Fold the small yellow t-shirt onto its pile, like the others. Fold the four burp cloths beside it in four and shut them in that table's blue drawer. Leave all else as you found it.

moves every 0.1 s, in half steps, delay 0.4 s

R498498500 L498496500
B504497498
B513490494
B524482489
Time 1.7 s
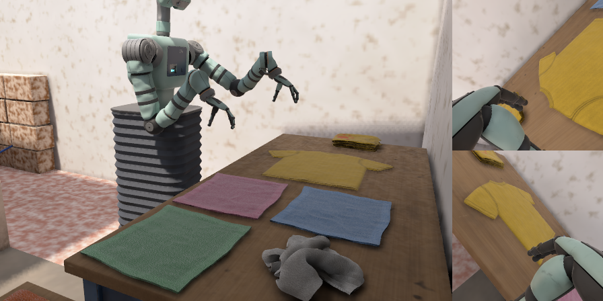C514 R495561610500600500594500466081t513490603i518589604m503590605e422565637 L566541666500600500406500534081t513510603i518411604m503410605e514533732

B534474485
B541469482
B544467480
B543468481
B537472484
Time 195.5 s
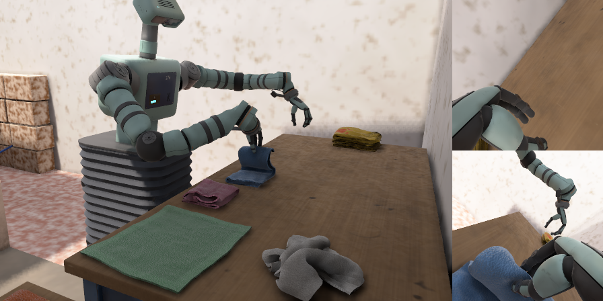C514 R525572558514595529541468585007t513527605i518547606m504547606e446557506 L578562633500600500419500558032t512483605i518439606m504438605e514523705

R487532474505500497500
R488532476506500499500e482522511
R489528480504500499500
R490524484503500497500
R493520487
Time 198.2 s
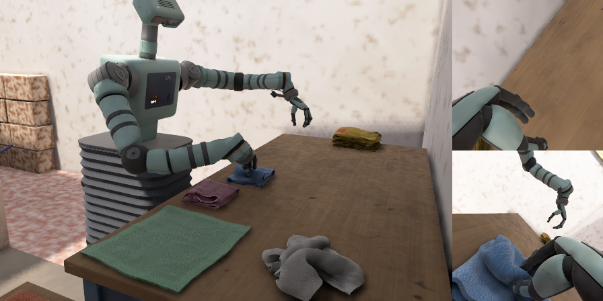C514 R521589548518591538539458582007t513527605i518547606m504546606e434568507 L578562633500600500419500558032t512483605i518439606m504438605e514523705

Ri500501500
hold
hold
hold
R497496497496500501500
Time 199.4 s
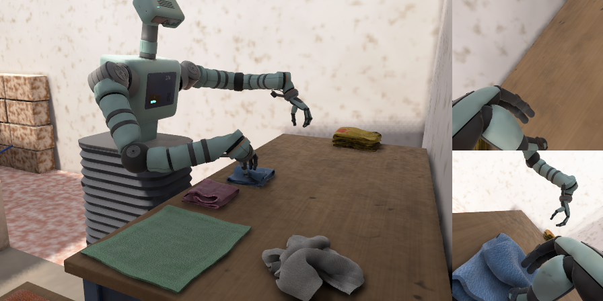C514 R520588546515594532541465584032t513517605i518562605m504562605e435566505 L578562633500600500419500558032t512483605i518439606m504438605e514523705

R485494473484500508500
R485494475482500509500
R486494477485500508500
R489490480489500505500
R489486482493502504500
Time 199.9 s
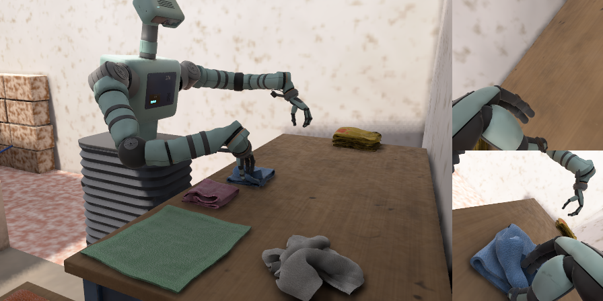C514 R516588539508599515543483589032t513517605i518562605m504562605e434560499 L578562633500600500419500558032t512483605i518439606m504438605e514523705

R490484486497504503500
R493478487496508501500
R493474489496512501500
R494468491499516502500
R494464493498520500500
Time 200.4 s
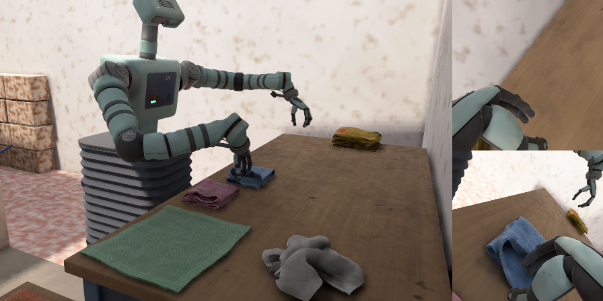C514 R513587532502600503544497590032t513517605i518562605m504562605e434555495 L578562633500600500419500558032t512483605i518439606m504438605e514523705

R494466493498520500500
R495468497500516500500
R498474499500514500500
R498480499500512500500
R498488499
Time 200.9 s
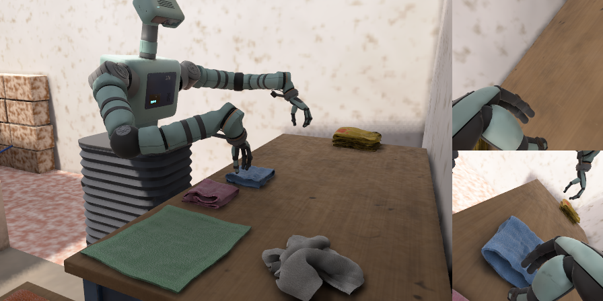C514 R512580529500600500556500583032t513517605i518562605m504562605e432550491 L578562633500600500419500558032t512483605i518439606m504438605e514523705

hold
hold
hold
B500496500
B501489500
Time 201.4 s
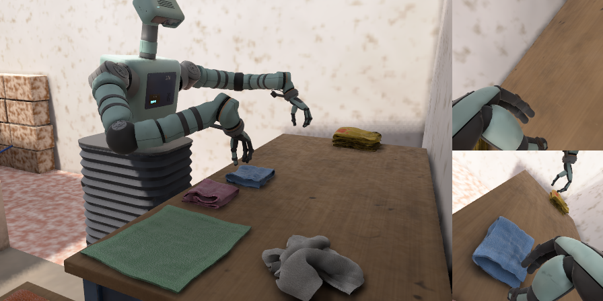C514 R512574529500600500565500576032t513517605i518562605m504562605e430547489 L578562633500600500419500558032t512483605i518439606m504438605e514523705

B501480500
B501472500
R494498493502500500500 B501465500
B501458501
B501452501
B502446500
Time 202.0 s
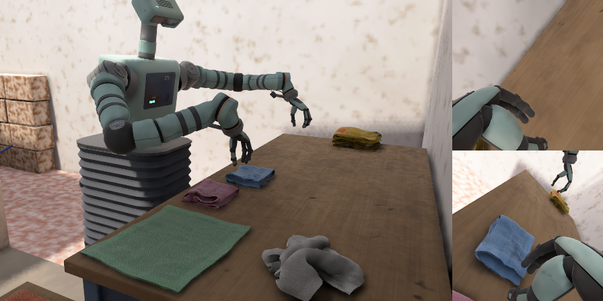C514 R510574525500600499565501576032t513517605i518562605m504562605e429547484 L577563629500600499419500558032t512483605i518439606m504438605e512523701

B502442500
B502438500
B502435500
B502432501
B502431501
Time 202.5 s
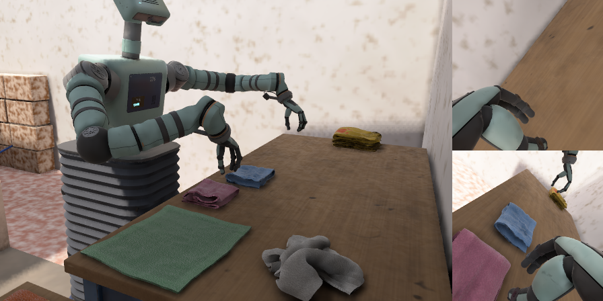C514 R500574503500600500565500576032t513517605i518562605m504562605e419547462 L566563607500600500419500558032t512483605i518439606m504438605e502523678

B503431500
B503432500
B502433501
B502435501
B502439500
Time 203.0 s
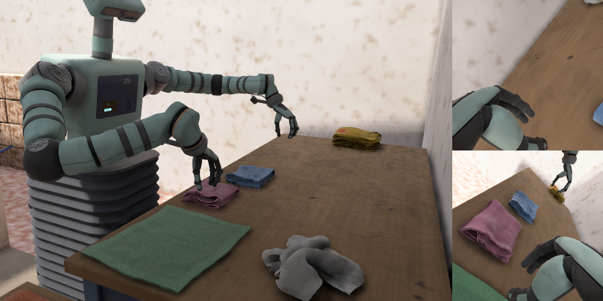C514 R487574472500600500565500576032t513517605i518562605m504562605e405547429 L553563577500600500419500558032t512483605i518439606m504438605e487523645

B502444500
B501449500
B501455500
B501462501
B501469501
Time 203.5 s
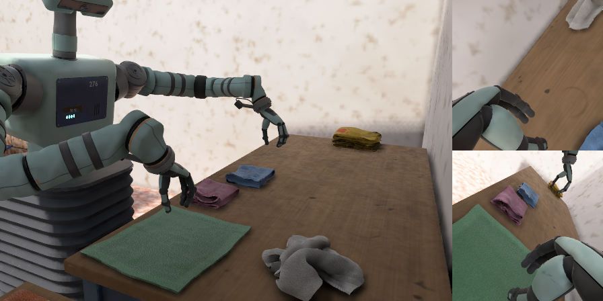C514 R471574435500600500565500576032t513517605i518562605m504562605e391547395 L537562539500600500418500558032t512483605i518439606m504438605e472523612

B501476500
B501484500
B501492500
hold
hold
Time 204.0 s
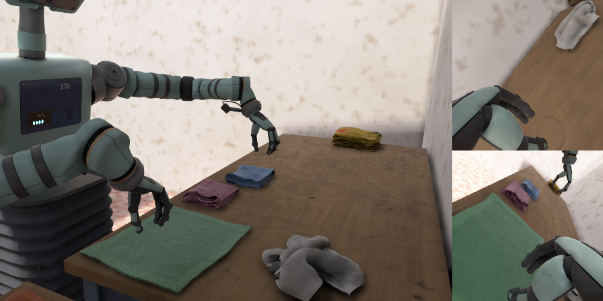C514 R462574413500600500565500576032t513517605i518562605m504562605e381547373 L527562518500600500418500558032t512483605i518439606m504438605e463523590

hold
hold
hold
R501496496500508500500t500499500i500501500m500501500 L492496485t500501500i500499500m500499500
R505492495500516500500 L490498476
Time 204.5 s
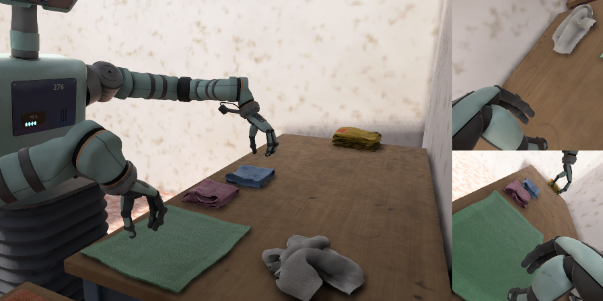C514 R460574409500600500565500576032t513517605i518562605m504562605e380547369 L526562514500600500418500558032t512483605i518439606m504438605e461523586

R509488494500524500500 L487498464
R513486493500530500500 L482498455
R513486493500532500500 L481498451500498500500
R512486491501532498500 L481496451
R512488491500534498500 L481496451
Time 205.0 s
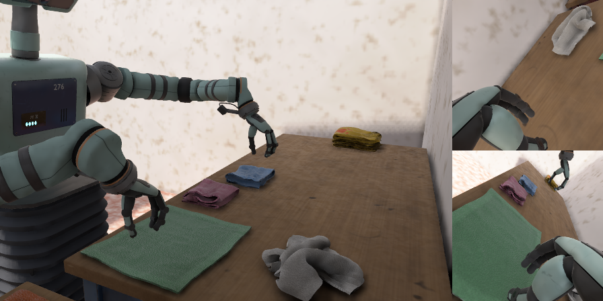C514 R461573409500600500569500572033t513517605i518563605m504563605e380547369 L525563511500600500418500558033t512483605i518438606m504438605e462524585

R512488491500534500500 L481498451
R512486491500532500500 L481500451
R514486490500532500500 L481498451500498500500
R515486492500532500500 L482498453
R513488493500532500500 L484498453
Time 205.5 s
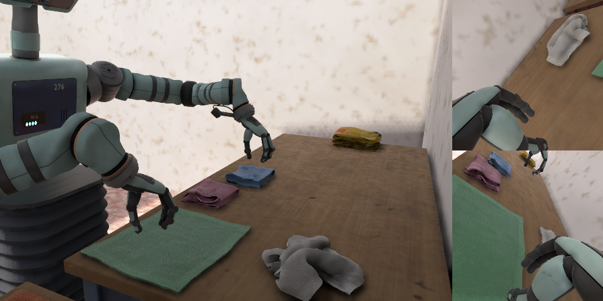C514 R465571406500600500588500548034t513516605i518563605m504563605e380545368 L521563498500600500418500557034t512484605i518438606m504438605e467527577

R513488493500532498500 L482498453
R512486491500532498500 L481498451
R512486491500532500500 L481498451
R513486493500532500500e521498511 L482498453500498500500
R511488493500530500500 L483498459
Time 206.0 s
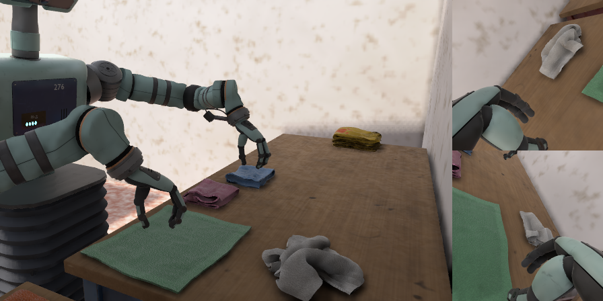C514 R470568404500600501598500518034t513516605i518563605m504563605e383543368 L517563485500600500417500556034t512484605i518438606m504438605e471529567

R509490496500526500500 L487498464
R507490496498520500500 L489496472
R503492497498514500500 L491496480
L493496489
R498496500
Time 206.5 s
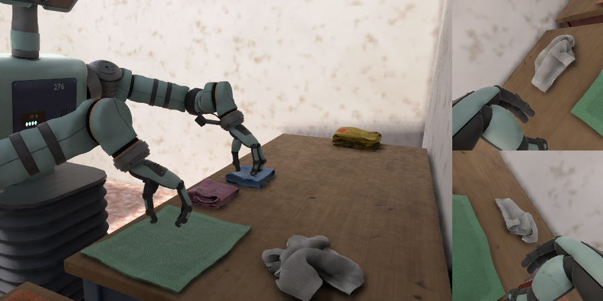C514 R474565401500600501599500488034t513516605i518563605m504563605e387541370 L512564471500600501417499555034t512484605i518438606m504438605e474531556

hold
hold
hold
hold
R500506500500504498500 L498506490500498498500
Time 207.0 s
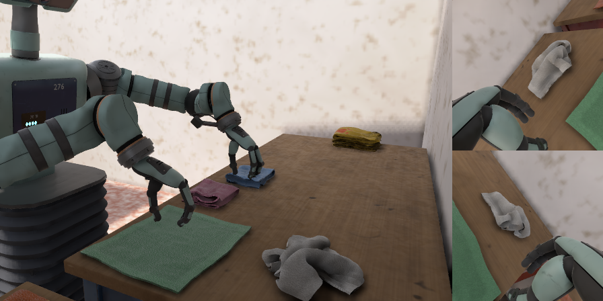C514 R475564400500600500597500477034t513516605i518563605m504563605e389540370 L511564467500600500417500555034t512484605i518438606m504438605e475531552

R501518498500508498500 L497518478
R503530495500510498500 L495530470498496499500
R504538493499512496500 L494538467497496497500
R503542495499512496500 L494542467
R503542497500512498500 L495544472500498498500
R503544497500510500500 L497546478
R504546499500510500500 L498546482
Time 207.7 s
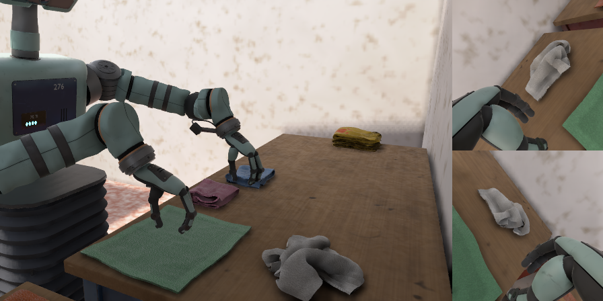C514 R476568400501600500596499472034t513516605i518563605m504563605e389542371 L510568462501600500416501554034t512484605i518438606m504438605e475534548

R502544500500510498500 L499542488
R502538500500508498500 L500538492
R500530500500506500500 L499530496
R500524500500504500500 L500524498
R498522500 L498522500
